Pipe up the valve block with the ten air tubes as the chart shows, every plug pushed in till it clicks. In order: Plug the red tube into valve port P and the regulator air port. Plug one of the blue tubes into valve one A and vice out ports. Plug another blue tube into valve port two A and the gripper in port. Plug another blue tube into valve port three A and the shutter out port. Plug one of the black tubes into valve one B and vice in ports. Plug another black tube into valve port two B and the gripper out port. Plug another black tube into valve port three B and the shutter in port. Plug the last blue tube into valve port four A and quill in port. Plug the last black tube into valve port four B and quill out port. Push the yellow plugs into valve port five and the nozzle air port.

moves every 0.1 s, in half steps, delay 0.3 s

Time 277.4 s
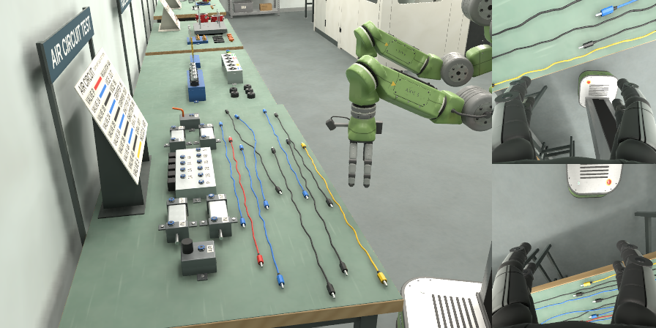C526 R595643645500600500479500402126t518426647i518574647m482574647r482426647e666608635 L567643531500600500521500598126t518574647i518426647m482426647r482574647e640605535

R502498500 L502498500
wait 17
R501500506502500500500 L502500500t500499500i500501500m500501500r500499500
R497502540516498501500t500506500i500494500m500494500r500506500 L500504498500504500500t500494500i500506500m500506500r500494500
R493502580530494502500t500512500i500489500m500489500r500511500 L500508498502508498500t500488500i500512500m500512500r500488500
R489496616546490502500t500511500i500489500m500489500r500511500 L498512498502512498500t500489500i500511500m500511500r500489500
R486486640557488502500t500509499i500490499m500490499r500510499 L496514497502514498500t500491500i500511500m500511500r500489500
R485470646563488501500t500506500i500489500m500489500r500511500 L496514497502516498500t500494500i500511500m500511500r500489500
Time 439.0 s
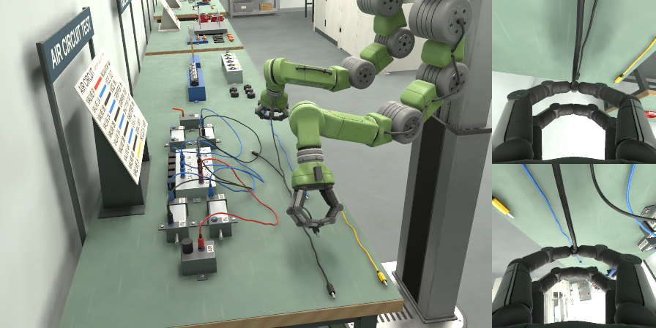C526 R515650658495580560401487510008t518489630i518513630m482505631r482495631e586612652 L530650476504581442598508519008t518512630i518488631m482495629r482505629e592617549

Ri498487492
Ri498487492
Ri498487492
Ri498487492
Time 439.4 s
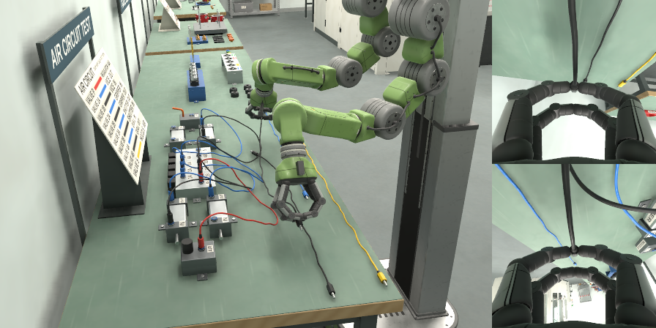C526 R509651662496580559401488510008t518489630i518513630m482505631r482495631e583611655 L524650480505581442598508519008t518512630i518488631m482495629r482505629e588617552

Ri498487492
Ri498487492
R507496497i497487492
Ri497487492 L507498497
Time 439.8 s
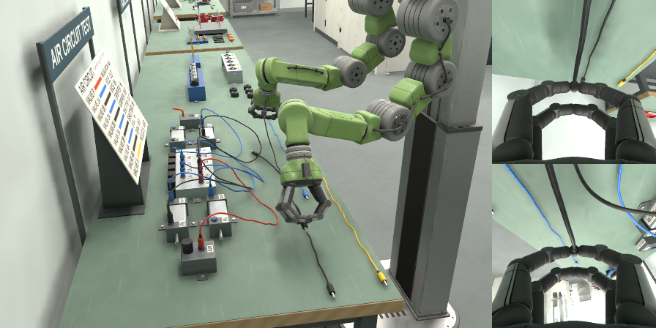C526 R510650661496580560401487510008t518489630i518513630m482505631r482495631e582611654 L525650479505581442598508519008t518512630i518488631m482495629r482505629e588617551

Ri497487492
Rt501508495i497487492
R496498501498502500500i497487492 L495498503502500500500
R483492495489504504500i497487493 L489492506508498503500
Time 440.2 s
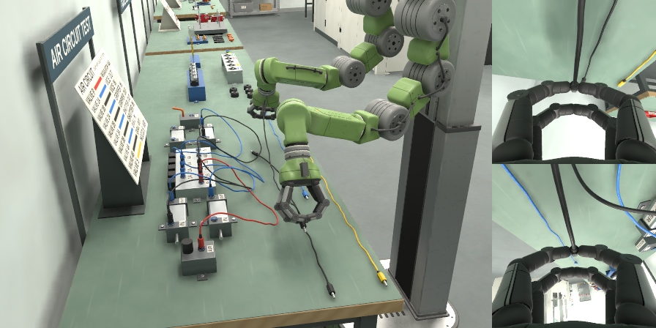C526 R510650661496580560401487510008t518489630i518513630m482505631r482495631e582611655 L525650479505581442598508519008t518512630i518488631m482495629r482505629e588617552

R466482486480508509500i497487493e474474495 L479484506515494507500e491494494
R446472474469516513500i497487493 L462476505526492511500
R429464465460520517500i497485492m500484489r500517489 L448470507536490513500t501491495i500515491m500512492r500488493
R423464455456520518500t499510494i497483490m500481487r500519486 L441468511542488514500t501489493i500518488m500515489r500485490
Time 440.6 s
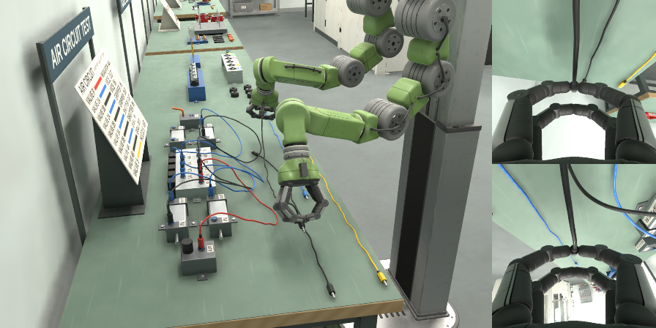C526 R508650660496582557402487512008t519489630i518513630m482505631r482495631e581611654 L524650480504583444598508520008t518512630i518488631m482495629r482505629e587616551

R423466445456520520500t499512492i497480487m500479484r500522483 L440468515542488516500t500487492i500521486m500517487r500483488
R424470429456520520500t500514491i497478485m500476482r500524481 L441476524542488516500t499485491i500523484m500520485r500481486
R426474415458520519500t500516489i497475483m500474479r500526478 L441486534542488516500t499484489i500525481m500522483r500479483
R428478403460518517500t500517487i498473480m500472476r500528475 L439494542542488516500t500482487i500527479m500524480r500477481
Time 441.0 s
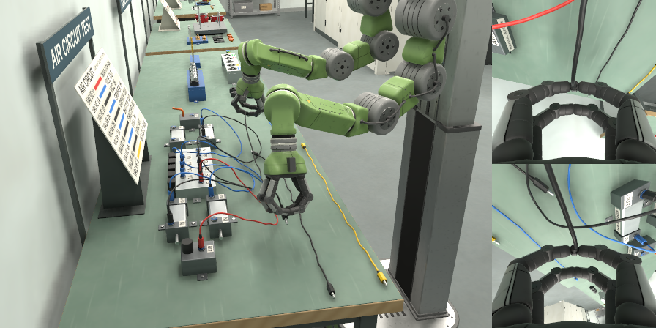C526 R494644652493594534406482529007t519489630i518513630m482505631r482495631e570603653 L513645482500594465595511530007t519512630i518488630m482495629r482505629e576607543

R429482398460516519500i497473480 L438500548542488516500
R431488398460516519500i497473480r500528476e461500481 L436504549542488516500
R431492398460518517500i497473480 L436508551541488518500
R433498400460518517500t500517488i497473480 L438512550539488517500
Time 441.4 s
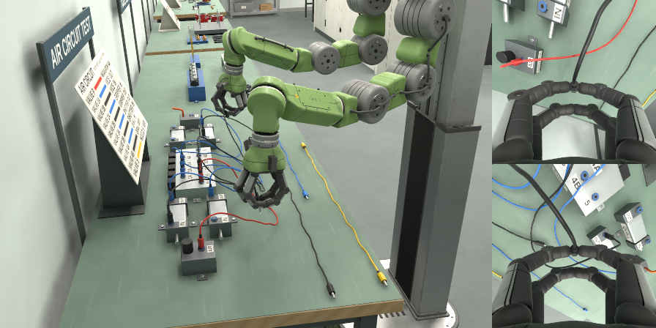C526 R477638633484598507414483549007t519489630i518513630m482505631r482495631e559597650 L499642489491599495590511542007t517511630i518488630m482495629r482505629e568597535

R438508407460518519500i497473480 L440516548538488517500
R458540431462518519500i497473480 L444522549538488515500
R477562459464516518500i497473480 L449524545536490515500
R493562482473512513500i497473480 L461520537528492513500
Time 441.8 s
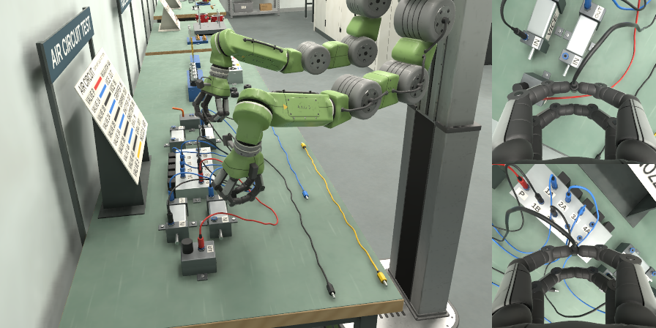C526 R461637610472594482424489564007t519489630i518513630m482505631r482495631e550596645 L484644500479595522585507552007t518511630i518488630m482495629r482505629e561592530

R501546496482506509500 L475514526519494510500
R504526503491502506500 L489506514
R504510503t499516489i500475482m500474479r500526478 Lt501484489i499525481m500522483r500479484
Rt499513492i500479487m500478484r500522484 Lt501488492i499521486m500517488r500483488
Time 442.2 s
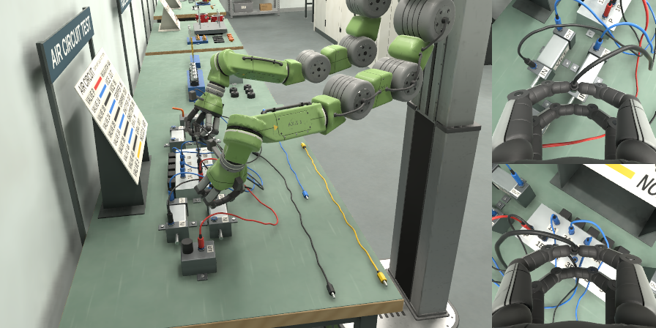C526 R454647599460584465433499574007t520489630i518513630m482505631r482496631e552604646 L473649509468584543581500559007t518511630i518488630m482495629r482505629e557591526

R504500501t499509495i500485492m500483490r500517489 Lt500492495i499515491m500512493r500489493
Rt499508495m500484490r500516490 Lm500511493
L502498502
Li499514491
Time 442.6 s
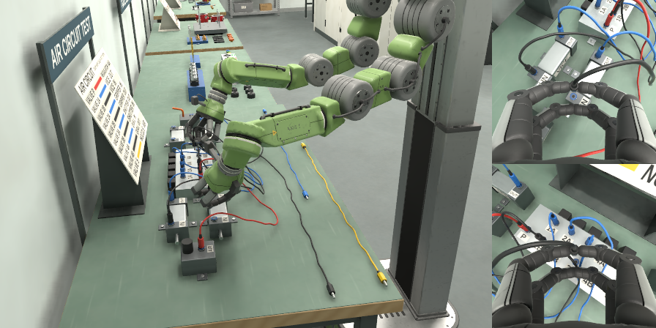C526 R454650599457582462433500574007t519489630i518513630m482505631r482495631e554607647 L471649511466582546580500560007t519511630i518488630m482495629r482505629e556591526

hold
hold
hold
hold
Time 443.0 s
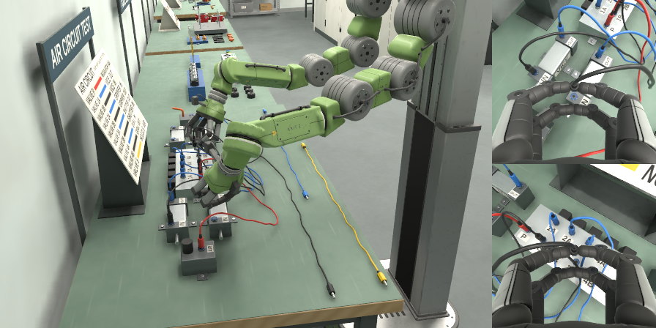C526 R454650599457582462433500574007t518489630i518513631m482505631r482495632e554607647 L471650510466582546580500560008t518512630i518488631m482495629r482505629e556591526

hold
L503498505
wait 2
R504500503 L504498503
R507506507 L507504497
R510516512 L509514494
R511526516 L510524492
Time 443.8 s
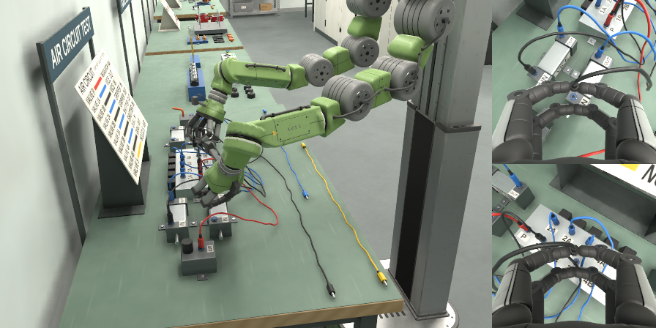C526 R454650599457582462433500574007t518489630i518513631m482505631r482495632e554607647 L471650511466582546580500560008t518512630i518488631m482495629r482505629e556592526

R511530516 L510528492
R510530512 L509526496
R505526505 L504522501
R502522502 L502520502
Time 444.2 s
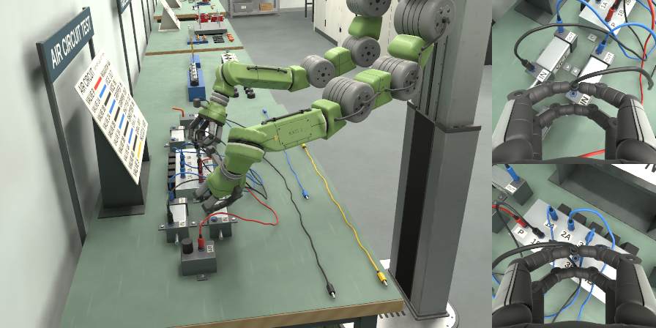C526 R455654600457582462433500574007t518489630i518513631m482505631r482495632e556608648 L472653509466582546580500560008t518512630i518488631m482495629r482505629e556593525

R502520502 L501518504
R502518502 L504514503
R502512502 L504510503t500490495i500515492m500512493
R504508503t500510495i500484491m500482489r500518488 Lt500489494i500516491m500513492r500487492
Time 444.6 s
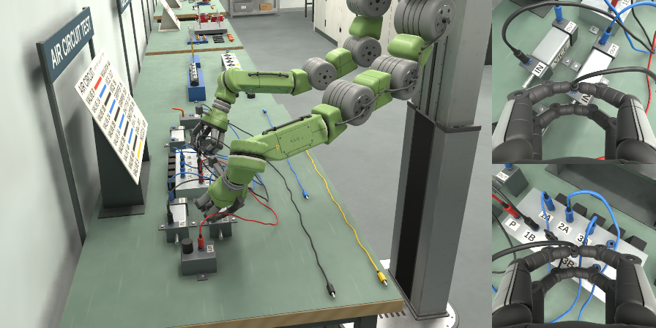C526 R456660602457582462433500574007t518489630i518513631m482505631r482495632e557611649 L473659508466582546580500560008t518512630i518488631m482495629r482505629e556594524

Rt500511493i500481488m500480486r500520485 Lt500488493i500519489m500516490r500484490
Rt500513492i500479487m500478484r500523483 Lt500486491i500522486m500518487r500482488
Rt500515490i500476484m500475481r500525480 Lt501484489i500524483m500521484r500479485
Rt501517488i500473480m500472477r500528476 L503504505t501482487i500527480m500524481r500476481
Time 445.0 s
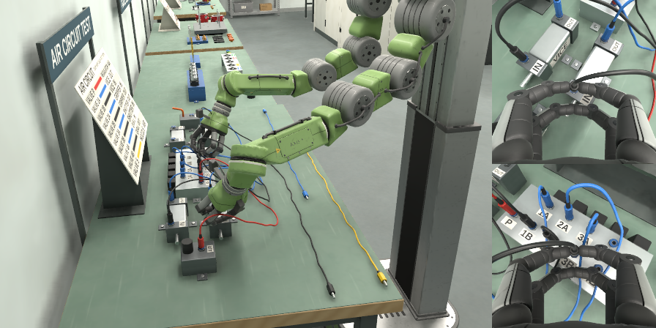C526 R456662602457582461433500574007t518489630i518513631m482505631r482495632e557611649 L473661508465582546580500560008t518511630i518488631m482495629r482505629e556595524

R502512502t501518487i500472479m500471475r500529474 L503510505t500481486i500529478m500525479r500475480
R502518502r500529475 L503514505
R504522503 L503518505t499481487i500529479
R502522500502500498500 L503520505
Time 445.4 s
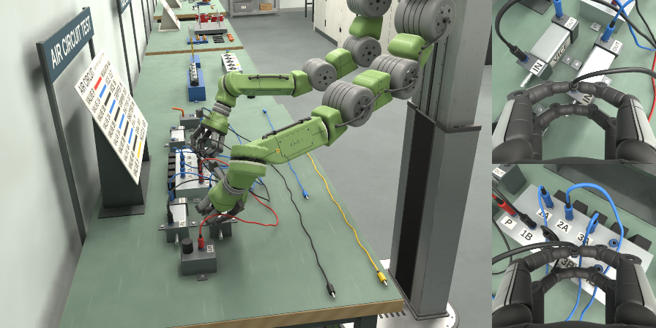C526 R456662602457582462433500574007t518489630i518513630m482505631r482495632e557611649 L473661508465582546580500560007t519511630i518488630m482495629r482505629e556595524

R502524500505500493500 L503522505495500495500
R504526503511500486500 L504524503490500490500
R504526503513500482500 L502524502484500485500
R506528503515500483500 L502520502484500485500
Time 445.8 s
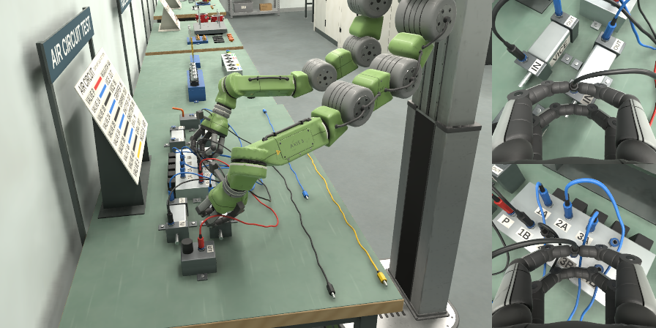C526 R456663602456581462433499574007t520490629i518513630m482505631r482496631e557612649 L473662508464582546580501560008t518511630i518488630m482495629r482505629e555595524

R505528505511500486500 L504518503490500490500
hold
R504524503
hold
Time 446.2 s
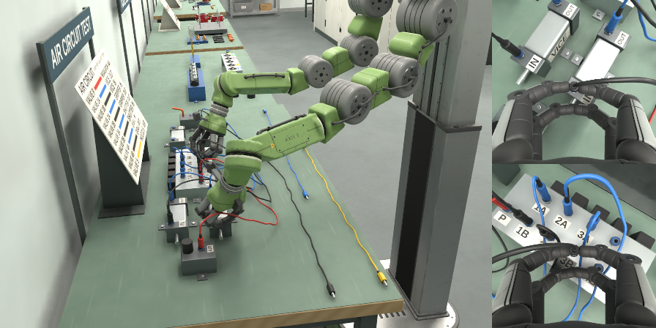C526 R456664602463587468433499574008t520489629i518513630m482505631r482496631e552608646 L473663508470588538580501560008t518511630i518488630m482495629r482505629e554594526

hold
R504516503500500498500t499516489i500474482m500474478r500526478 L504512503500500498500t501490494i500517491m500514491r500486491
R504508503500500500500t499509494i500485491m500488489r500512489 L504506503500500500500t500499500i500501500m500501500r500499500
R502504502t499499499i500498498m500505497r500495497 L504502503t500501500i500499500m500499500r500501500
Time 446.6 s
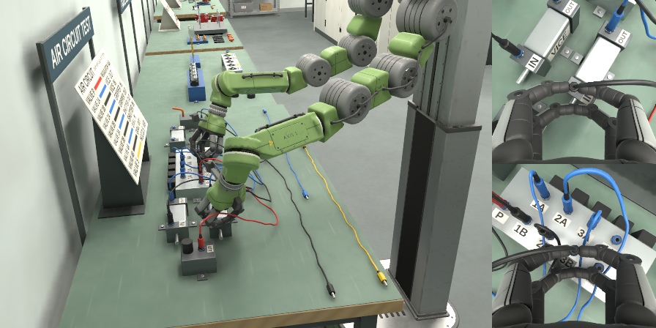C526 R456664602465588469433499574007t520489629i518513630m482505631r482496631e551607646 L473663508471588537580501560008t518511630i518488630m482495629r482505629e554594526

R502502502t499494501i500504500m500511500r500488499 L503498505t500502500r500501500
R504498503t499494502m500513501r500489501 L502494502t500502500i500499500m500499499r500501499
R506494503t499495502i500504502m500509502 L504492503t500503500i500498500m500498500r500502500
R509486508t500497502i500503502 L506488501t500506501i500495500m500491500r500508500
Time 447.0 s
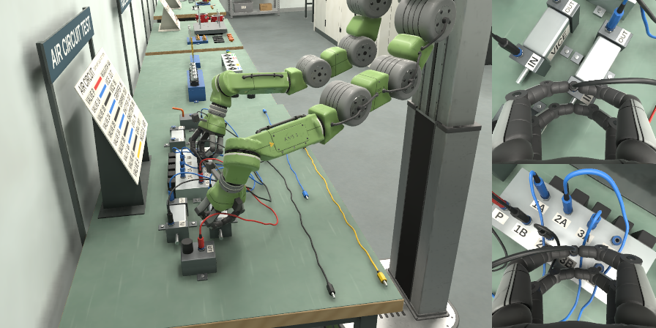C526 R456664602464588469433499574009t519488629i518513629m482507629r482493629e552607646 L473664508471588537580501560010t518512630i518486631m482493630r482507630e555595527

R514472513t500498501m500501501 L509482498t500504500i500497499
R520460522t500501500m500499500 L512472492t500501500i500499500r500507501
R524450535504496499500t500501499i500500499m500499500r500499500 L514462488
R531446563511490496500 L512450488496502499500m500498500
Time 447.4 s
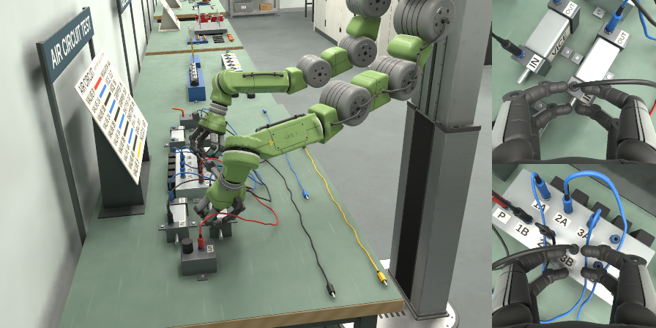C526 R457663603465588469433499574019t518482631i518517631m482517630r482484630e553607646 L473662508471588537580501560019t518518631i518483631m482488630r482511630e555595527

R538444590516484493500m500501500r500499500e511490527 L511442494492504497500i500499500m500498500r500502500
R543446608518480491500m500501500e509488530 L515430505485508493500t501500500e496482501
R544446614520478489500r500499500 L525428519477512490500
R545456620522478490500 L546454539474514487500
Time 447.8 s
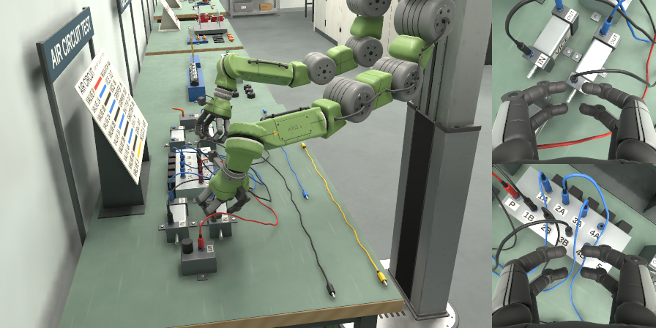C526 R463652613467590472430496571019t518483631i518518630m482517631r482483631e557606650 L475653505471589535580502560019t518517630i518483631m482484630r482516631e557593527

R547468622522478490500 L565484555474516487500
R549490623523478488500 L574504560476514487500
R549508623523478488500 L574512562478512488500
R547522621522478490500 L572518562478512488500
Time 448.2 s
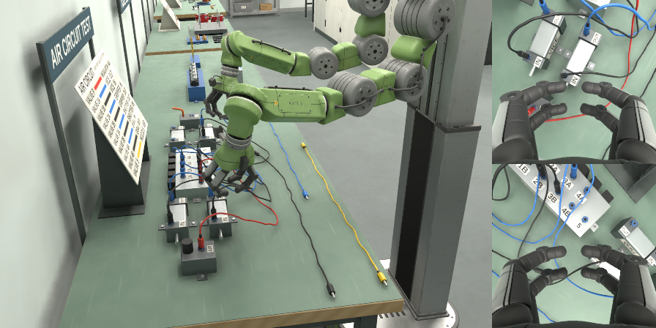C526 R472642637476595481419491558019t518483630i518518630m482518631r482482631e561603657 L483642509480596522585506552020t519517630i518482631m482482630r482518631e560591533

R547528621522478490500 L572520560478514488500
R547530621522478490500e518522524 L572520560480514486500
R547532619522480490500e514528521 L570522560480512486500e559510545
R547532621522480490500e506516511 L565524555480510488500e558510541
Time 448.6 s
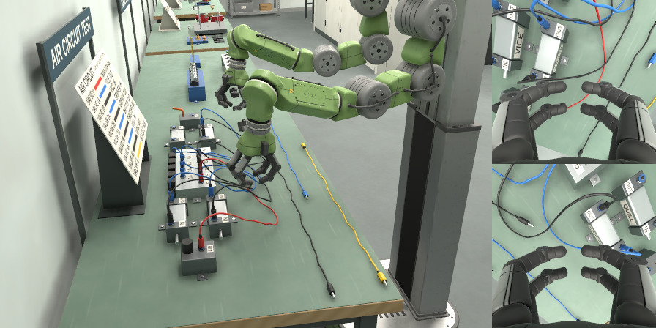C526 R482644664485599493410489543019t518483630i518518630m482518631r482482631e565603663 L498644522489599506590508543020t519517630i518482631m482482630r482518631e573599547

R547530621522478492500 L558524549481510490500
R549532619524478492500 L553528544483510491500
R549530619524478492500 L549530542485510491500
R546528616522478492500 L548532539485510491500
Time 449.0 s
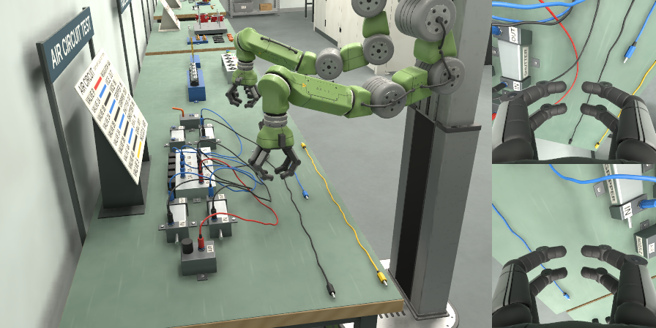C526 R492651690492599506404490527019t518483630i518518630m482518631r482482631e569607668 L512649534496600491594507534020t519517630i518482631m482482630r482518631e586603557

R544528612522480492500 L548532537485508491500
R540526601522482492500 L548532539485508491500
R538524590520484493500 L548532539485508491500
R535520586517484495500 L546532537485508493500
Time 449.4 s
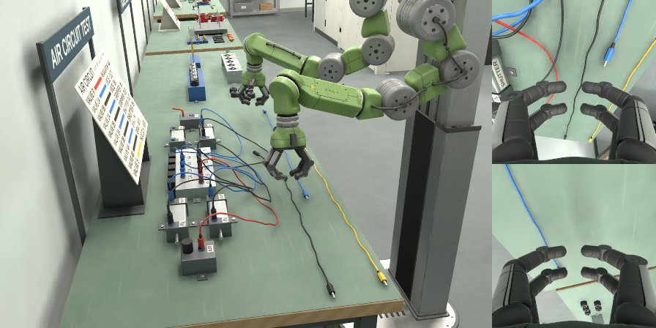C526 R501657716495598520401493509019t518483630i518518630m482518631r482482631e573613672 L523655543501598479596505526020t519517630i518482631m482482630r482518631e597606562

R533520583517484495500 L542530534485508493500
R528516568515486495500 L532524526489506494500
R522512549511490496500 L521516516495504495500
R512506525 L511506506498502498500
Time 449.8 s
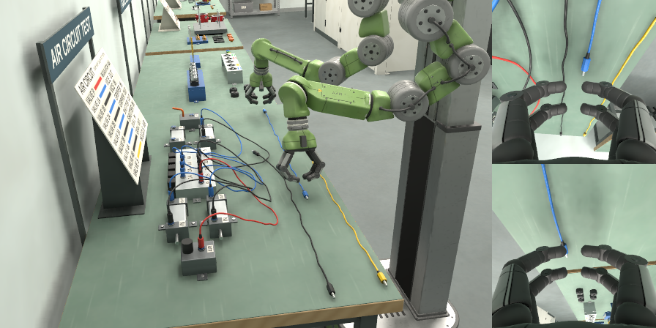C526 R509663736496595531400497496019t518483630i518518630m482518631r482482631e575617676 L532662551505594468598502520020t519517630i518482631m482482630r482518631e605609564

R505500507
Re500518498
R502498498502500500500
L502500498
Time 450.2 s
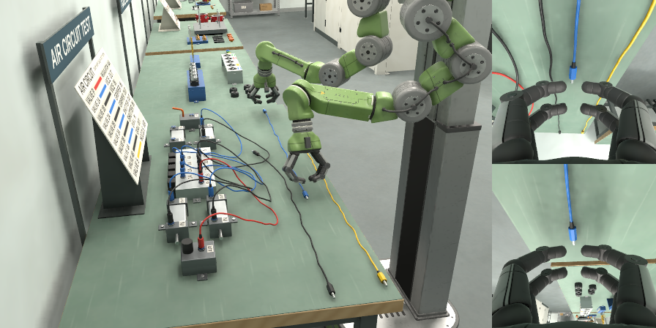C526 R512665745496593536400500490019t518483630i518518630m482518631r482482631e576619677 L536665554506593463599500517020t519517630i518482631m482482630r482518631e608609564

hold
hold
hold
hold
hold
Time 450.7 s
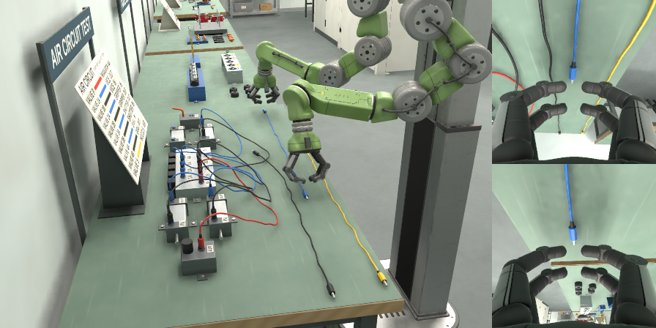C526 R512665745496593537400500490019t518483630i518518630m482518631r482482631e576620677 L536665554506593463599500517020t519517630i518482631m482482630r482518631e608609564

R502496498 L501500496
R503496496
hold
L502500498
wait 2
R502500498506500501500 L502502500494500499500
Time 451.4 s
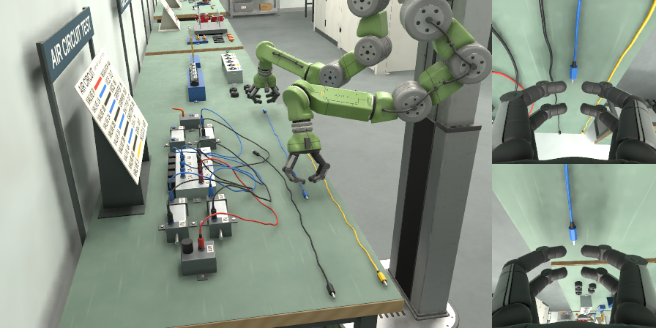C526 R512665745496593537400500490019t518483630i518518630m482518631r482482631e577620677 L536665553506593463599500517020t519517630i518482631m482482630r482518631e608609564

R502502498514498503500 L502504500486502499500
R501506494522498502500 L500506500478502498500
R501508492530498503500 L500508500472502497500
R503508492534496504500 L502510500466504496500
R503508492534496504500 L502510500466504496500
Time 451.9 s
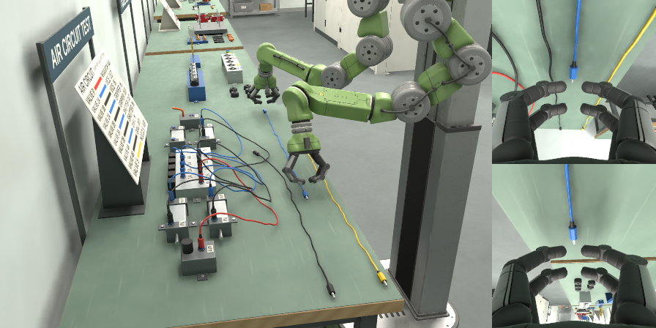C526 R512665745495590543401500490019t518483630i518518630m482518631r482482631e578621676 L536666553507590457599500516020t519517630i518482631m482482630r482518631e608610564

R503510492536496505500 L502510500466504496500
R503512492536496505500 L500510502466504496500
R504512491534496504500 L500512502466504496500
R504516491532496504500 L500516502470504497500
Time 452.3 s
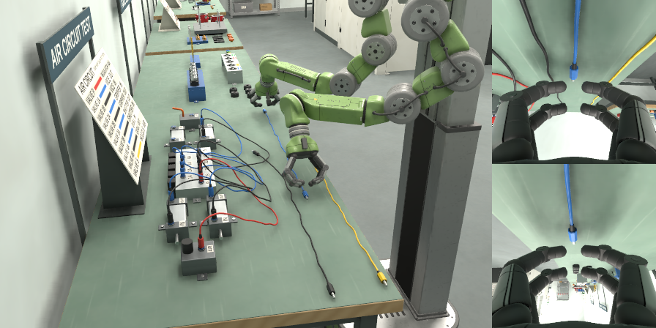C526 R512667744492577563401500487019t518483630i518518630m482518631r482482631e585626669 L536667553509577436599501514020t519517630i518482631m482482630r482518631e603611566

R501518494522496504500 L502518500480504498500
R503520496510498502500t500502500i500498500m500498500r500502500 L502520500490502500500t500498500i500502500m500502500r500498500
R502516498504500501500t500505500i500495500m500495500r500505500 L502518500t500495500i500505500m500504500r500495500
R502512498m500495500 L502512500i500505500m500504500
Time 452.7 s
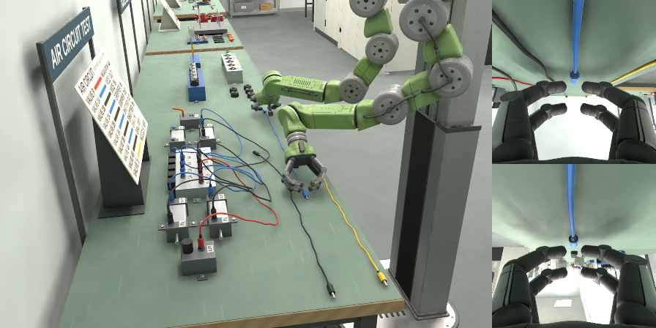C526 R513670743488560579401500484019t518483630i518518630m482518631r482482631e591629665 L535670553509559420599500511020t519517630i518482631m482482630r482518631e597613570

Rt500504500i500495500m500495500r500505500 Lt500496500i500505500m500504500r500495500
Rt500498500i500500501m500495500r500505500 Li500505499m500504500r500495500
Rm500495500r500505500 Lt500497500i500506499m500504500r500495500
Ri500501500m500495500r500505500 Lt500502500i500501499m500505500r500495500
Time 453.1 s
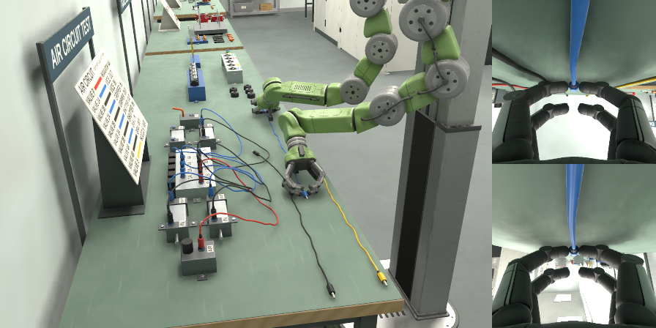C526 R512673743487557581401500484011t518487630i518514630m482514631r482486631e592630664 L535673553508557418599501510013t519514630i518485631m482485630r482514631e596614571

Rm500495500r500505500 Lm500505500r500495500
Rt500503499i500496498m500497498r500503498 Lm500505500r500495500
Rt500511495i500485492m500487491r500513491 L504504499m500505500r500495500
Rt500517490i500476484m500478482r500522482 L504504499m500505500r500494499
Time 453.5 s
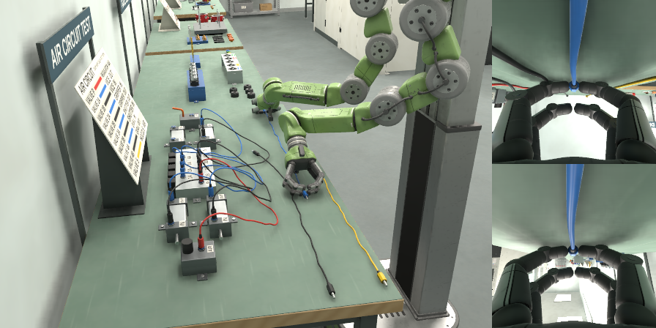C526 R512673743487557581401500484013t518485630i518514631m482508631r482491631e592630664 L535673553508557418599501510010t519513631i518486631m482490630r482508631e596614571

Rt500518488i500474481m500476480r500524480 Lm500506499r500494499
Lm500507498
R502494498t500518488i500473481m500476481r500524481 L504498499t500493498i500510496m500512492r500488492
R502486498 L504490501t500486493i500520488m500521483r500478482
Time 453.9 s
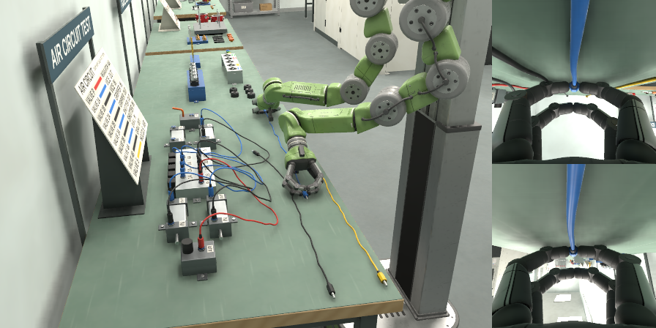C526 R513673743487557581401500484008t518488630i518512629m482505629r482495629e592630664 L535673553508557418599501510011t519513630i518486630m482493632r482505632e596614571

R502478498t501515490i500476484m500479485r500521485 L502482500t500481487i500527480m500529473r500471472
R502478498t501512493i500481488m500484490r500516490 L502480500t500485490i500523484m500525480r500474479
R503484496t500508495i500486492m500488493r500511494 L502484500t499489493i500518489m500520486r500480485
R502490498 L502490500t499492496i500513493m500515491r500484490
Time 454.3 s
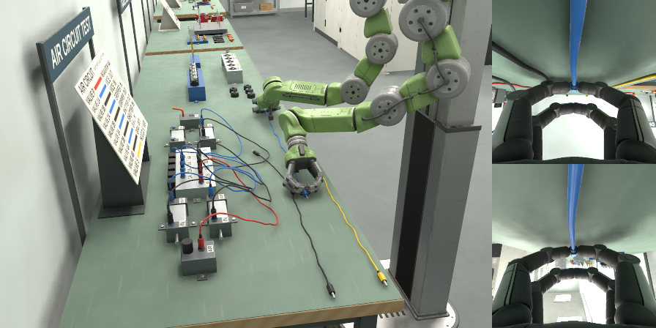C526 R513672743487557581401500484007t518488630i518512630m482505629r482495629e592630664 L535672553508557418599501510008t519511630i518488630m482494631r482505632e596614571

R502494498
hold
hold
hold
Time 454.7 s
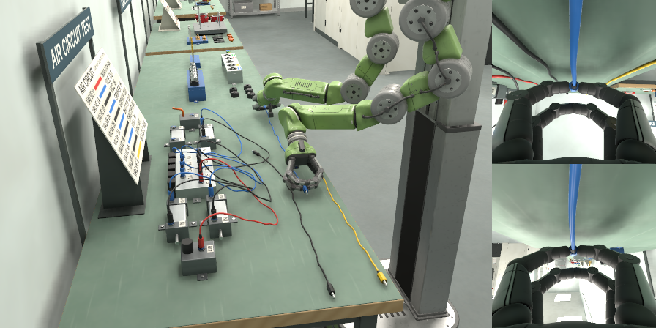C526 R513669742487557581401500484007t518488630i518511630m482505630r482495629e593629664 L535669554508557418599501510008t518511630i518487630m482495631r482504631e596613571

R502492498 L502490500
R501486496 L501480504502498500500e500498500
R496474491493502503500 L493468505504492509500
R490464490485504503500 L485460505509482518500
R477452490477506504500t501510495i500485491m500487492r500513492 L477454504514476525500
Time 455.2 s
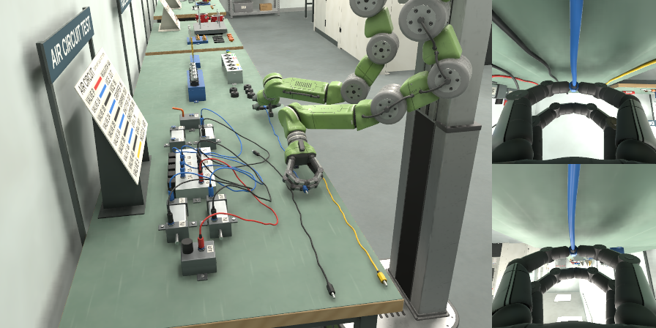C526 R513668742487557581401500484007t518488630i518511630m482505630r482495629e593629664 L535668554508557418599501510008t518511630i518487630m482494631r482504632e596613571

R469448490471510505500 L475452504515474527500
R467448490469512504500t500511493i500482489m500484489r500515490 L473452503515474527500
R471450491469510504500t500513491i500480486m500482487r500518487 L475456504515474527500
R479462492475508504500t500515490i500477484m500480484r500520485 L481466503512480523500
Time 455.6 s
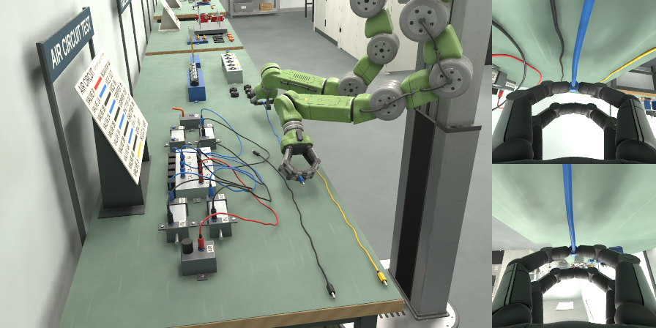C526 R510661740488565575401497487007t518488630i518511630m482505630r482495629e589628665 L532660555510563423597511522008t518511630i518487630m482494631r482504632e595609571

R487472495483506503500t500517489i500475482m500477482r500522483 L490476500507486516500
Rt500516489i500476482m500478483 L498488500
R500494498t500512492i500480487m500483488r500517488 L500496500502498502500
Rt500508495i500486492m500488493r500512493
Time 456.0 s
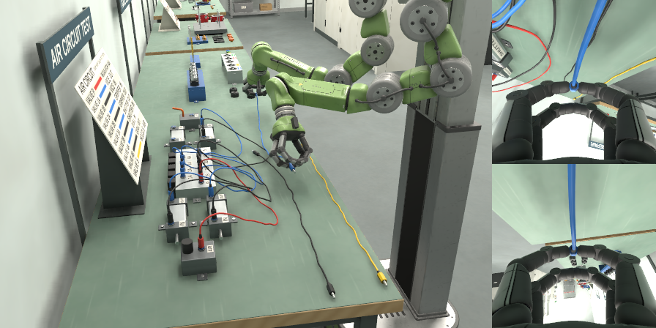C526 R503652738490579561400492495007t519488630i518511630m482505630r482495629e578622670 L526652556510573432588525541008t518511630i518487630m482494631r482504632e592604571

L502500498
Li499513493
Li499513493 B502498500
Li499513493 B508491500
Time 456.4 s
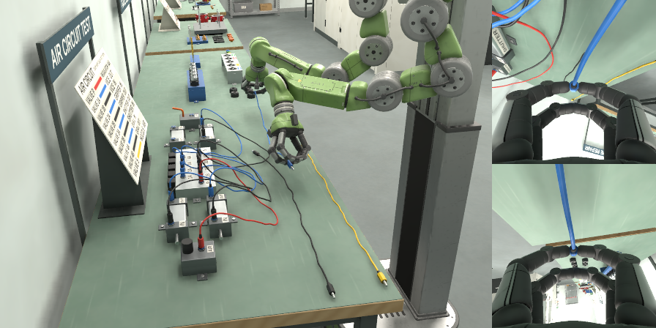C526 R503650737491581558400491497007t519488631i518512631m482505630r482495629e576621671 L526650557510574434585528544008t518511630i518487630m482494631r482504632e592603571

Li499514492 B519480500
Li499514492 B528470500
Li498513492 B533465500
Li498513492 B534465500
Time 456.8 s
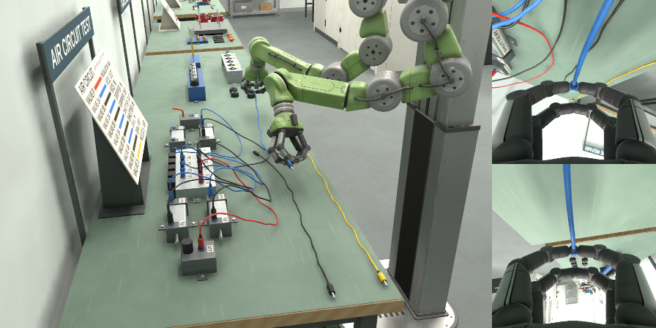C526 R502650738491581558400491497007t518488631i518511631m482505630r482495630e575621673 L525650557510575434585528544008t518511630i518487630m482494631r482504632e590603572

Li498513493 B529470500
Li498514493 B519480500
Li498514492
Li498514492
